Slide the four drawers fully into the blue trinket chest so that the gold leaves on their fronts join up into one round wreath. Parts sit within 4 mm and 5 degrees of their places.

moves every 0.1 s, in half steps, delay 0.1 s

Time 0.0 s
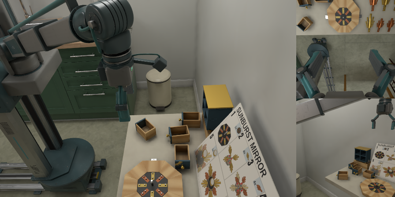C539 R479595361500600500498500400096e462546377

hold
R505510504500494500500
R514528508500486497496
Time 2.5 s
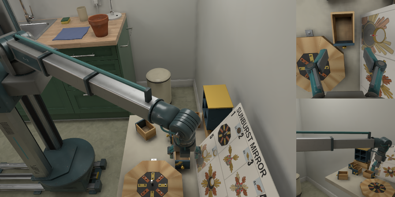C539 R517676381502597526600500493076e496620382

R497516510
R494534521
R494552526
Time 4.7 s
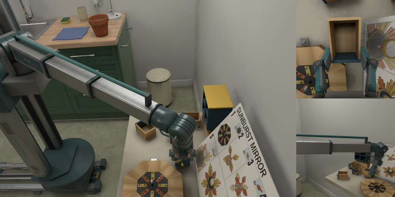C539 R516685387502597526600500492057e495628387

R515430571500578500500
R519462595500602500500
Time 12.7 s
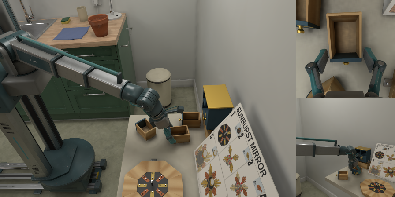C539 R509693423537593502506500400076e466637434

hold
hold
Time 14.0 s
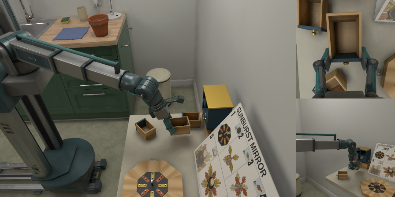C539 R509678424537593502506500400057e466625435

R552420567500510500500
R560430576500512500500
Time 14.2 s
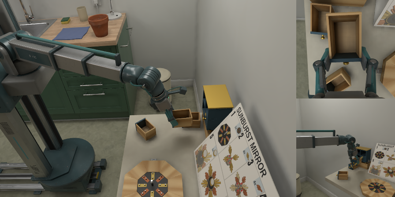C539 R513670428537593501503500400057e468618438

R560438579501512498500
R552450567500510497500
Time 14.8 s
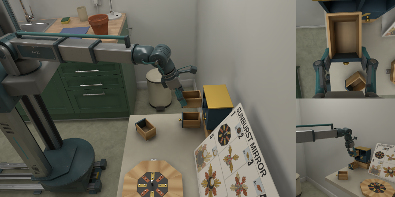C539 R524659443537593499495500400057e479607452

hold
hold
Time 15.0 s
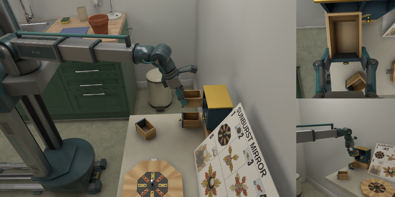C539 R524659443537593498495500400057e480607453

R508500499
R517500498500500503500
R527500498
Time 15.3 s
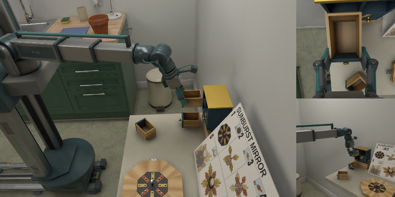C539 R524659443537593498495500400057e480607453

R532500498
R542500498
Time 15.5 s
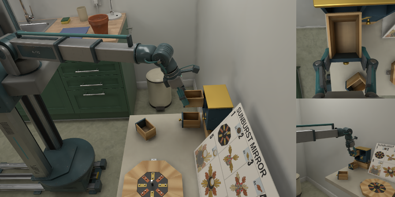C539 R526659443536593498495500400057e482607453

R552498498
R561500497
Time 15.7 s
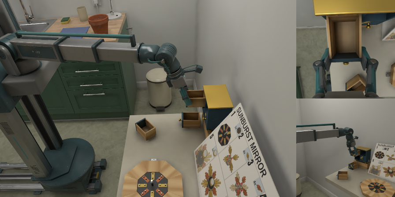C539 R529659443536593498495500400057e486606453

R562500496
R552500496
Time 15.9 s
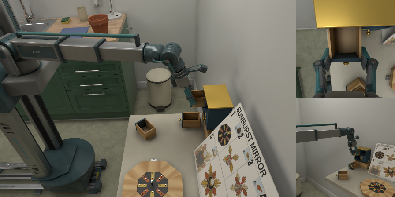C539 R534659443536593498495500400057e490606452

R538500497500500500511
R521500499
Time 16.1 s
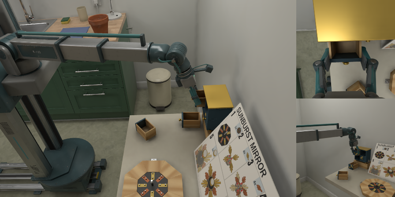C539 R539659442536593498495500400057e495606452

R510500500
hold
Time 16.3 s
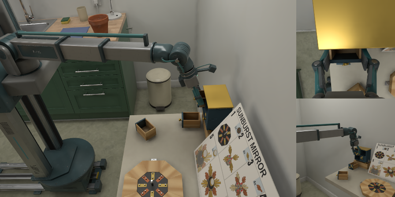C539 R542659442536593498495500400064e498606451

R499500502
R484498500
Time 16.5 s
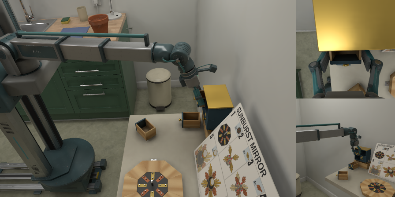C539 R542659442536593498495500400068e498606451

R469498501
R459498500
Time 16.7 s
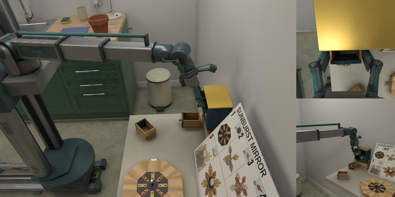C539 R541659442536593498495500400068e497606452

R459498503
R468498502
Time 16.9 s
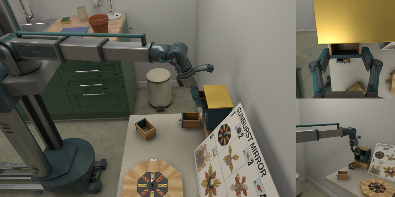C539 R538658442536593498495500400068e494606452

R479498501
hold
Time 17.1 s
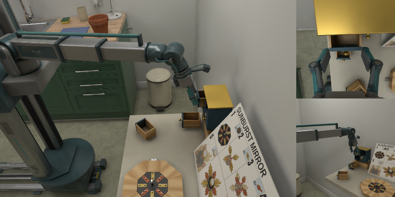C539 R535658443536593498495500400068e491606452

hold
R500500500500500500466
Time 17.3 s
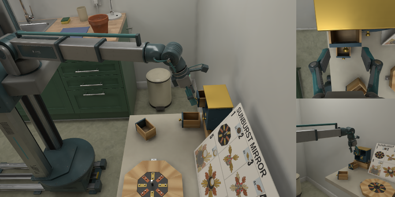C539 R534658443536593498495500400068e490606452

hold
hold
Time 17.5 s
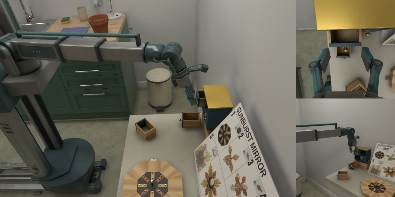C539 R534658443536593498495500400068e490606452

hold
hold
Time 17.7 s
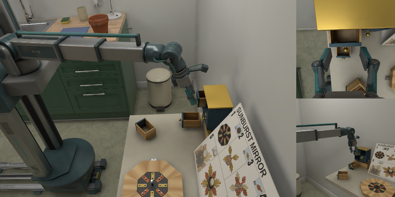C539 R534658443536593498495500400056e490606452

hold
R503500500
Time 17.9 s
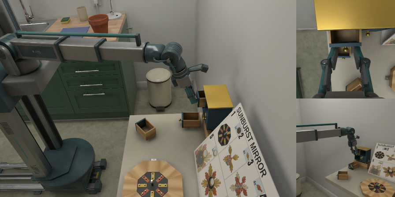C539 R534658443536593498495500400034e490606452

R514500498
R527500498
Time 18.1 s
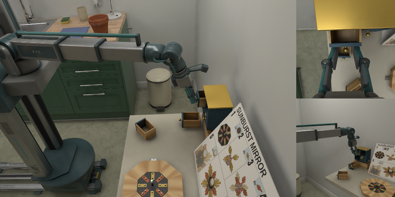C539 R534658443536593498495500400034e490606452

R540500498
R542500498
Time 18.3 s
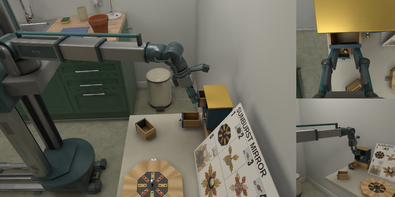C539 R536658442536593498495500400034e492606452

R537500499
R528500500
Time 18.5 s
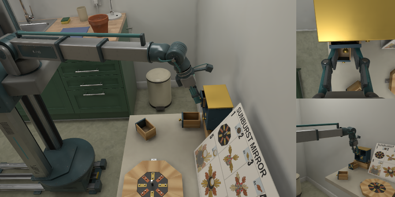C539 R539658442536593498495500400034e495606452

hold
hold
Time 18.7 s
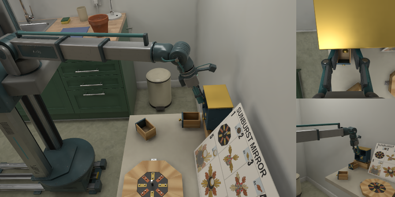C539 R542658442536593498495500400034e498606451

hold
R480498502
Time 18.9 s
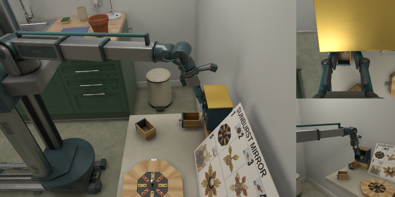C539 R542658442536593498495500400034e499606451

R455498502500504500505
R421506503500514500500
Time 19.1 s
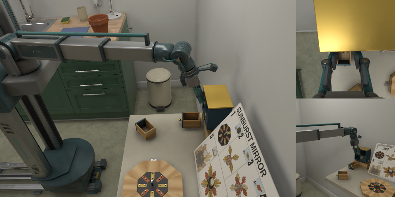C539 R542658442536593498495500400034e498606452

R397516505500528500512
R385530506500538500500
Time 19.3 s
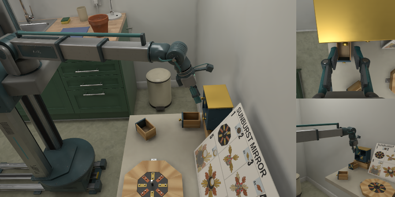C539 R537658443536593498493500400038e493606452

R380536506500544500507
R381540505498548499500
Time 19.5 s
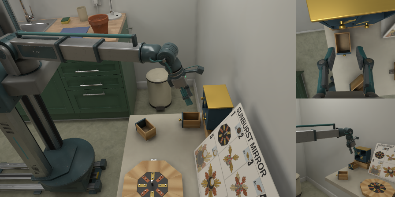C539 R527660443536593494483500401046e484608455

R381540505498550499508
R383540506498550499500
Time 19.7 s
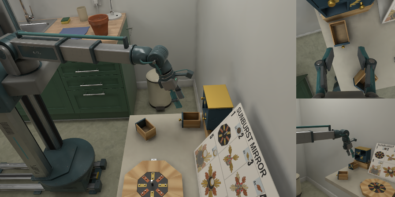C539 R518663443535593489470500405053e474611458

R383540506500550500508
R381542508500548500500
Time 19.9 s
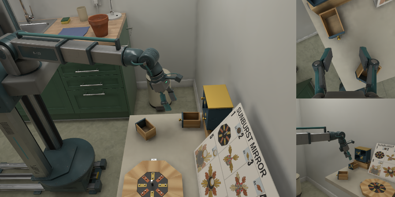C539 R508667444533593484457500410059e465614462

R380542506500548500508
R380540506500548500500
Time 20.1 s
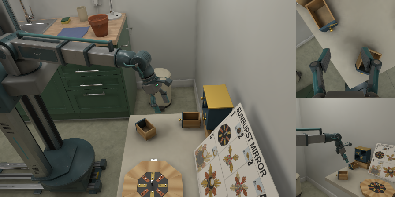C539 R498670445531593480444500417066e457617465

R385540506500548500505
R401534506500542500500
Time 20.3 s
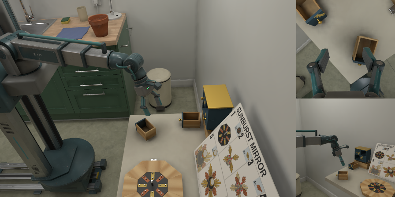C539 R488674445528593476434500425072e449620468

R422528505499534502500
R452516503
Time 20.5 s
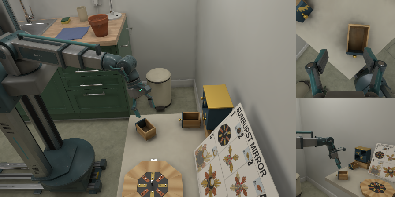C539 R479677446525593472424501435076e441622470

R476508501499510502500
hold
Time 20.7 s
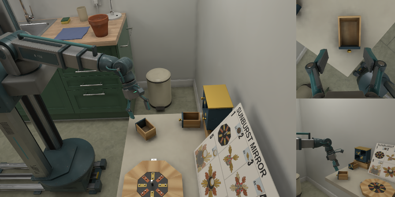C539 R474678446522593470420500441076e438624472

hold
hold
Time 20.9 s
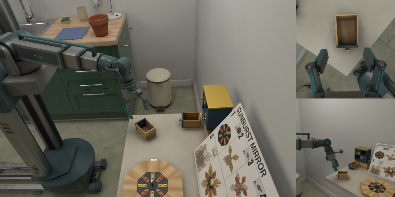C539 R473679446522593469419500442076e437624472

R502516491
R504536485
